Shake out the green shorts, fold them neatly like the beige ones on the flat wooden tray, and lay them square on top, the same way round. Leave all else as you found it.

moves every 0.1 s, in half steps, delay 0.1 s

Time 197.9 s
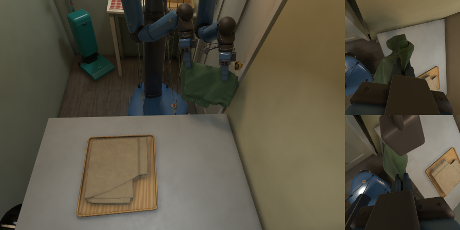C555 R535661436520589459466467412009e468659491 L578661418519587455466463414011e559656509

hold
hold
hold
hold
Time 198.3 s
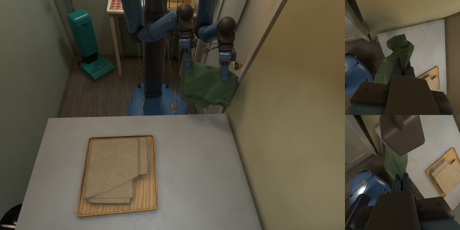C555 R535661436520589459466467412009e468659491 L578661418519587455466463414011e559656509

B503500497
B507500493
B512501488
B516501484
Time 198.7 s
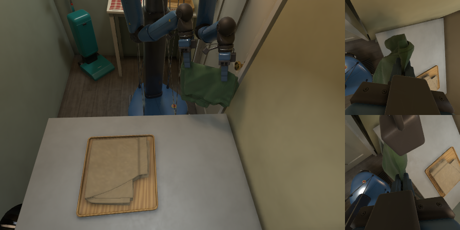C555 R534661435520589458465467412009e468659490 L577661416519587454465462414011e559656507

B521500479
B524500475
B527500472
B530500469
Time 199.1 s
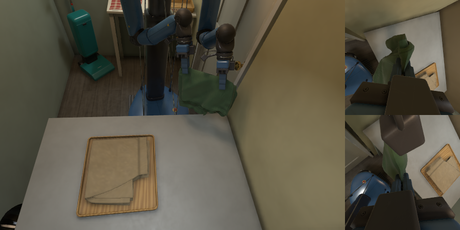C555 R530661423517589457459467415009e469659484 L572661401515587453459463417011e560656496

B533500466
B535501464
B536501462
B537500461
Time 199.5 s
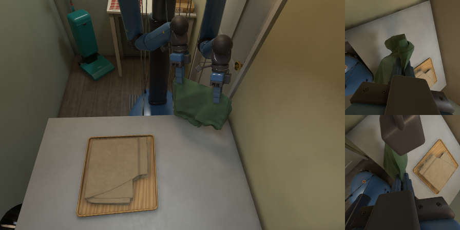C555 R523661406512589456450467420009e468659474 L562661380510587452450463422011e560656476

B538500461
B538500461
B537500462
B535500464
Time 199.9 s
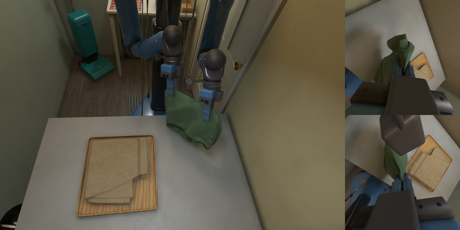C555 R511661386506589455440467427009e466659459 L546661355504587451440463429011e557656447

B533500466
B530500468
B528500471
B525501474
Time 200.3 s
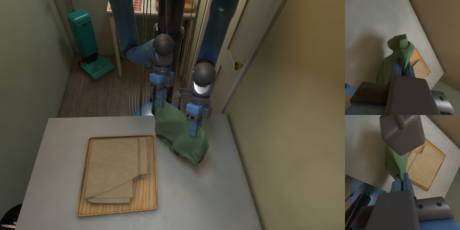C555 R500661372502589454433467434009e462659450 L532661338499587451433463435011e552656429

B521501478
R499498503 B517501482
B513500487
B508500492
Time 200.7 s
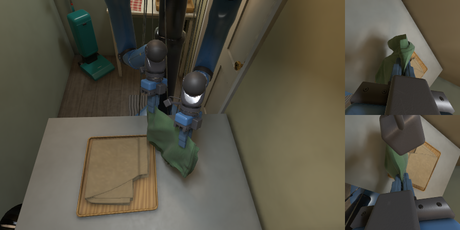C555 R494661365499589454429467437009e460659445 L524661328496587451430463439011e549656418

B503500496
hold
hold
hold
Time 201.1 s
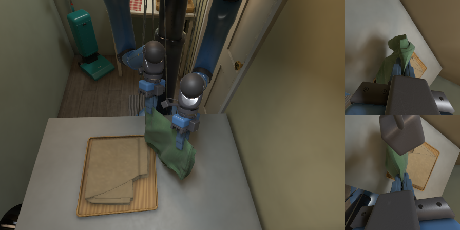C555 R493661365499589454429467438009e460659444 L522661328496587451429463440011e549656418

hold
hold
hold
hold
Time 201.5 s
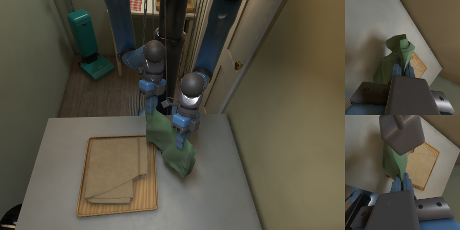C555 R493661364499589454429467438009e460659444 L523661328496587451429463440011e549656418

hold
hold
hold
hold
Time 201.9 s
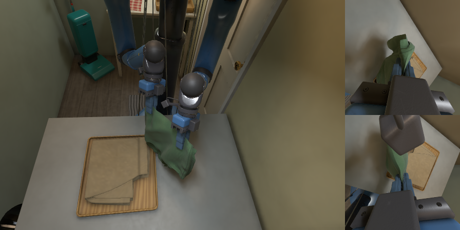C555 R493661365499589454429467438009e460659444 L523661328496587451429463440011e549656417

hold
hold
hold
hold
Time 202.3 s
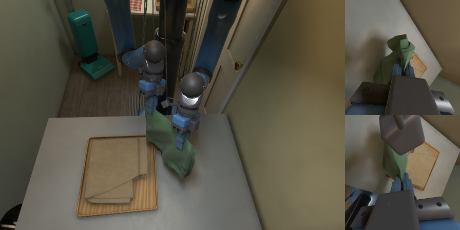C555 R493661364499589454429467438009e460659444 L523661328496587451429463440011e549656418

hold
hold
hold
hold
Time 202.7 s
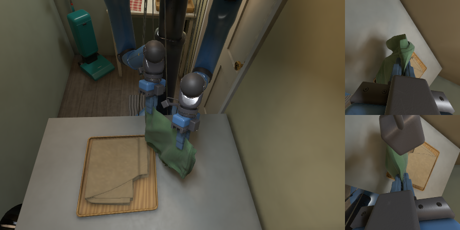C555 R493661365499589454429467438009e460659444 L523661328496587451429463440011e549656418

hold
hold
hold
hold
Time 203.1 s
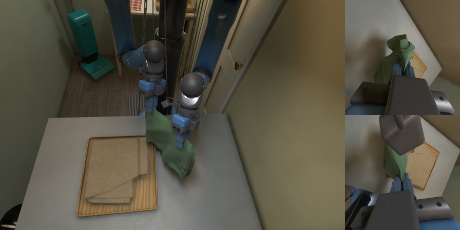C555 R493661365499589454429467438009e460659444 L523661328496587451429463440011e549656418

hold
hold
hold
hold
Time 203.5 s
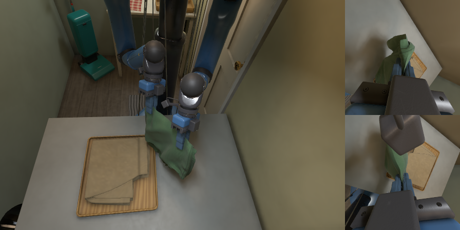C555 R493661364499589454429467438009e460659444 L523661328496587451429463440011e549656418

hold
hold
hold
hold
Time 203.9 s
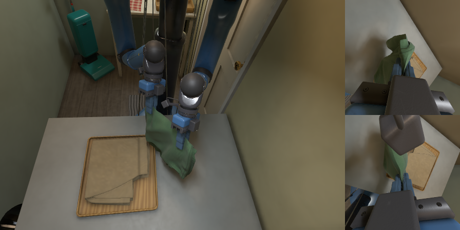C555 R493661365499589454429467438009e460659444 L523661328496587451429463440011e549656418

hold
hold
hold
hold
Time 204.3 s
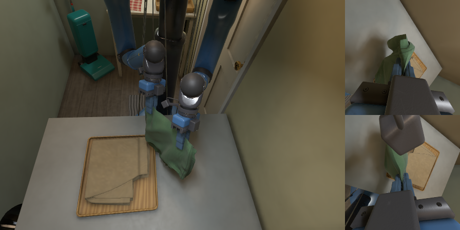C555 R493661364499589454429467438009e460659444 L523661328496587451429463440011e549656418

hold
hold
R503500501501502497500 L498498497502502499500
R506500498504506495500 L497498492502506496500
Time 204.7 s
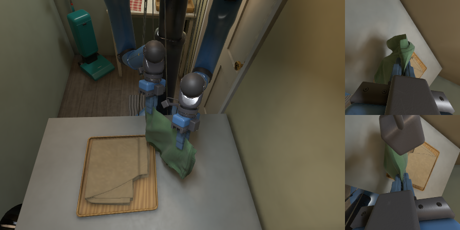C555 R493661365499589454429467438009e460659444 L522661328496587451429463440011e549656418

R507498496506510494500 L497500488503510493500
R508498495506510491500 L495500484505510492500
R509502496507512488500 L492500484506512491500
R512502497507514488500 L491500482508514490500
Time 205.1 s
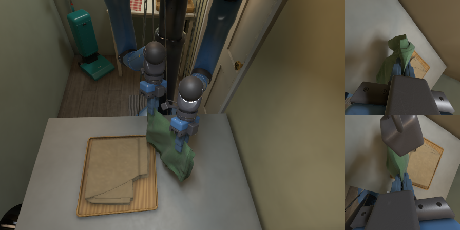C555 R495662363502591459422476443009e462658441 L521661324497589455423470444011e547654412

R512500497508516487500 L489502483507516488500
R509500496508516487500 L489502483507516488500
R508502497507516486500 L487502484507516488500
R507502496507516486500 L487502487507516488500
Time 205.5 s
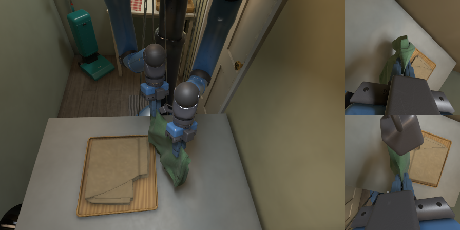C555 R497662362506593464413487452009e463657438 L519662321500592460414480452011e544652406

R505502497507516486500 L484502486507516488500
R503502498507514486500 L482504488505514490500
R502502496506514484500 L481506486504514488500
R502504496506516484500 L480508487504516488500
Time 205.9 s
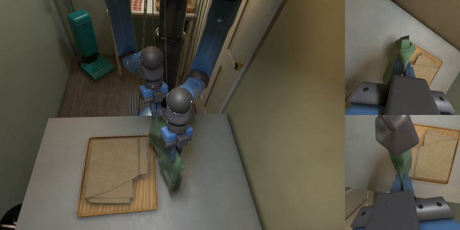C555 R498663361512594467408498460009e463657437 L516664318504593464409488460011e541649403

R501506497506516484500 L478508488506516487500
R502506499505514485500 L477508491505516485500
R502506499505514485500 L476510492504514488500
R500506500505514485500 L477512494502512489500
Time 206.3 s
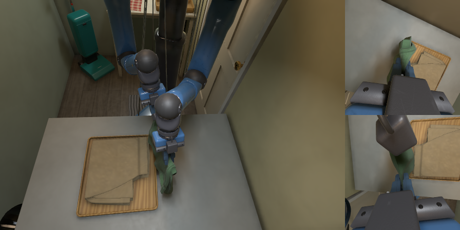C555 R499664361519593469405510471009e461657437 L511666315509594467404499471011e537647399

R493510500504508488500 L476514496502508492500
R483514499504502488500 L476516499501504494500
R477516498502500489500 L476518499501502494500
R475516497501500490500 L477518498
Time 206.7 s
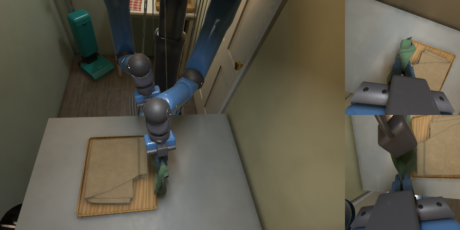C555 R496668360528592472405522477009e458658440 L505670314514594468403506476011e533644398

R472516497502500492500 L477518498501500497500
R472518497503500491500 L477518498501500494500
R473520499502500492500 L477518498
R473518499501500494500 L475518497501500497500
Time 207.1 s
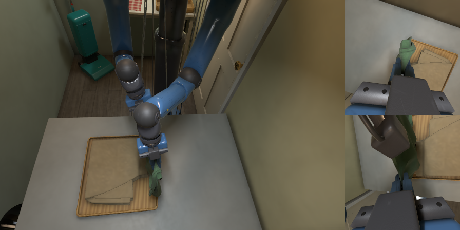C555 R490672359534590473407528477009e455659443 L500675313517594469403509476011e530643397

R475518497501500497500 L475518497501500494500
R475518497501500497500 L476516499
R477516498501500497500 L477514498501502497500
R483514499501502497500 L482512498501500497500
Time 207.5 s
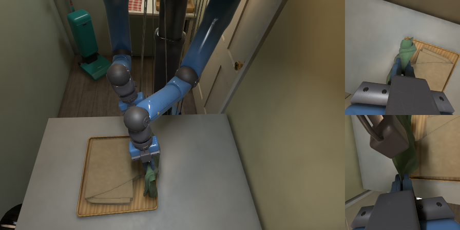C555 R485676359536589474408531477009e454659444 L495678313519593469404512476011e527641396

R486512500501502497500 L486510500501500497500
R488508500501500497500 L488506500
R494504502 L493502500
hold
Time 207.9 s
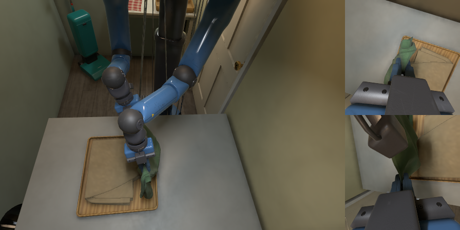C555 R482678358538589474408532477009e453659446 L492681312521593470404514476011e525639395

hold
hold
hold
hold
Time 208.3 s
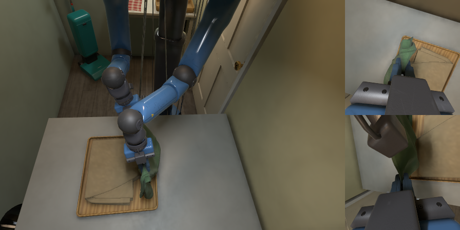C555 R482678358538589474408532477009e453660446 L492681312520593470404513476011e525639395

hold
hold
hold
hold
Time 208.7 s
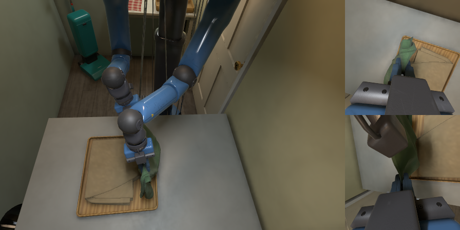C555 R482678358538589474408532477009e453660446 L492681312520593470404513476011e525639395

hold
hold
hold
hold
hold
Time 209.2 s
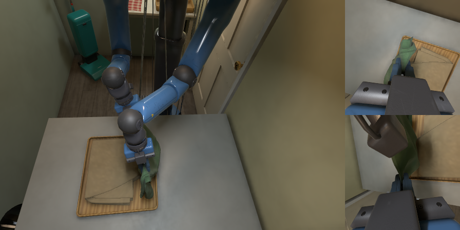C555 R482678358538589474408532477009e453660446 L492681312520593470404513476011e525639395

hold
R498504501 L498504501
R494510502499500503500 L494510502
R489516502 L489514502
R487518501499500503500 L487516501
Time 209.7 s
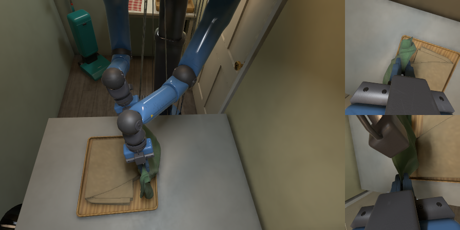C555 R480680359536589474408531477009e453660447 L490683313520593470404513476011e524639395

R483518499499500503500 L483516499
R480518499499500503500 L480516499
R478516500 L478514500
R477514498 L477512498
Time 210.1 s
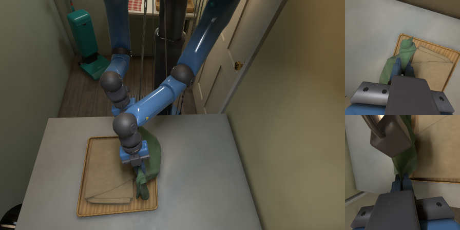C555 R477684358535590474407529477009e452660448 L487686312521593470404514476011e523638394

R477512498 L477510498
R477512498 L477510498
R477512498 L476510496
R477512498 L477512498502500499500
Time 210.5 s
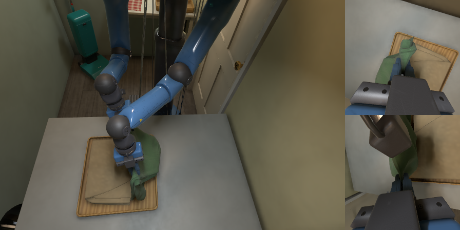C555 R472687357535590473407529477009e452660449 L482689312521593470404514476011e519635393

R477512498 L477512498501500497500
R477514498501500497500 L477512498
R477514498 L479510497
R480510499 L480510499
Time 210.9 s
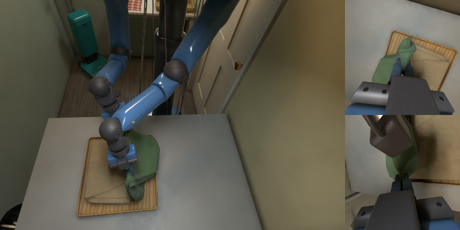C555 R466691357536589474408531477009e451660449 L476692311522593470404515476011e514629390

R483508499 L483506499
R488508500 L487504499502500499500
hold
R498500501 L498500501
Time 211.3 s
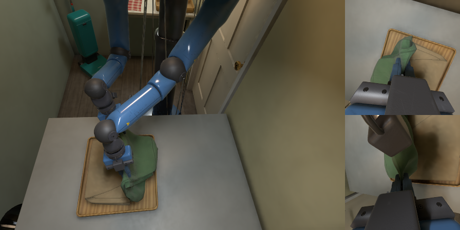C555 R463692356536589474408530477009e451660449 L473694311522593471404516476011e512625388

hold
hold
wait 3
R503500501 L503498501
R506500501 L507498500 B501499499
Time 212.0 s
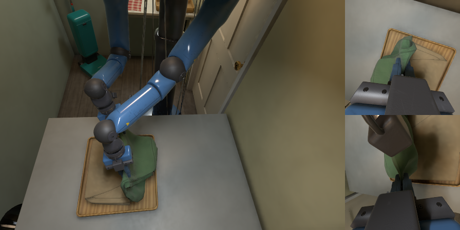C555 R463692356536590474408530477009e451660449 L473694311522593471404515476011e511625388

R508498502 L510498501 B501498497
R513498501502498499500 L514498500 B502497496
R516500502 L520500501499498498500 B503496495
R520500501499498498500 L525500503499496498500 B503495494
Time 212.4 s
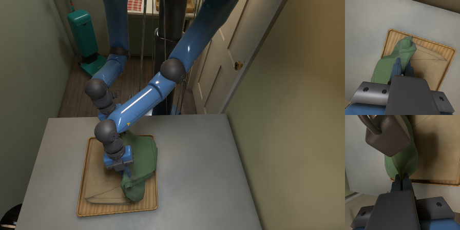C555 R464692356536590474408531477009e450660449 L474694311522593470404515477011e512627388

R524500501499496498500 L530498502500496500500 B503494492
R530498502500496500500 L535498503 B504493491
R534498504500496500500 L539498506502496499500 B505492490
R535498503500496500500 L543500503502496499500 B506491489
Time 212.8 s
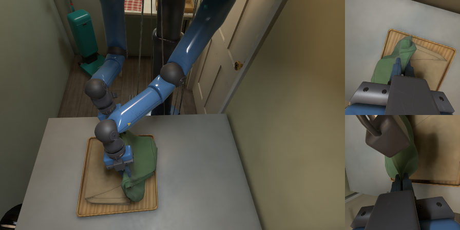C555 R464692357536589474408531477009e446660449 L474694311522593470404515476011e512634389

R539500501500496500500 L547500503500496500500 B506490488
R542500502500494500500 L550500503499494498500 B506489487
R545500504502494499500 L554500506499494498500 B507489486
R548498505502494499500 L558498505500494500500 B507489485
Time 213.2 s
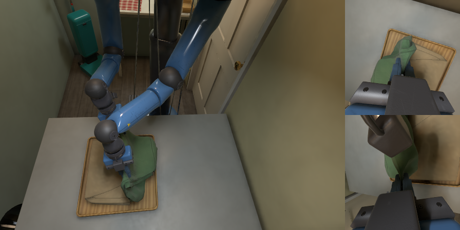C555 R463692356536590474408530477009e443660450 L473694311522593470404515476011e511639390

R550498503500494500500 L561498506502494499500 B507488484
R553498504499494498500 L563498505502494499500 B508487484
R553498504499492498500 L564500506499494498500 B508487484
R553500504500492500500 L566500507499492498500 B508487483
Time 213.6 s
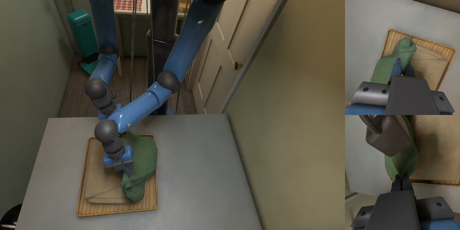C555 R464692356536589473408531477009e437660449 L473694311522593470404515476011e509645391

R555500505502494499500 L568500506502492499500 B508486482
R558498505502494499500 L568498506502494499500 B509485482
R560498504500492500500 L569498508499494498500 B509486482
R557498504499492498500 L571500507499492498500 B509486482
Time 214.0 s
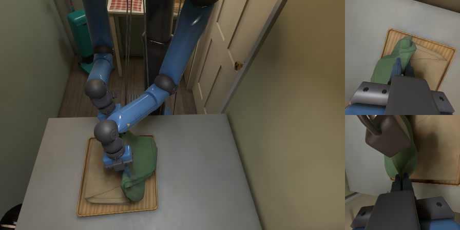C555 R463692357536590474407530477009e431660449 L473694311522593470404515477011e507650392

R557500504499492498500 L570500505502492499500 B508486482
R558500505500494500500 L568498506502492499500 B508486482
R558498505500494500500 L568498509500494500500 B508486483
R555498505502492499500 L568498506500494500500 B509486483
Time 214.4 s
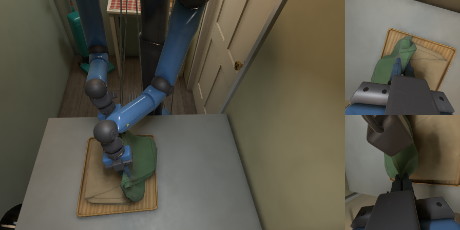C555 R463692357536590473407530477009e424659448 L473694311522593470404515476011e503654394

R553498504502492499500 L565500505499494498500 B508486483
R552498502499494498500 L563500505499492498500 B508487483
R550498503499494498500 L561498506502494499500 B508488484
R548498505500494500500 L558498505502494499500 B508488485
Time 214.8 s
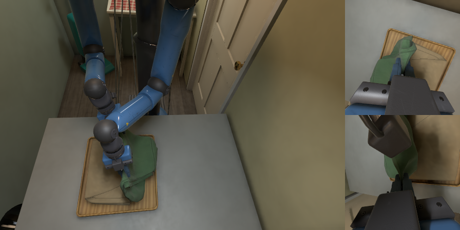C555 R463692357536589473408531477009e419658447 L473694311522593470404515477011e498656396

R547500503500494500500 L555500505500494500500 B507489486
R545500504500494500500 L553500504500494500500 B506490487
R541498504502496499500 L548498505 B506490487
R538498504502496499500 L544498505499496498500 B505490488
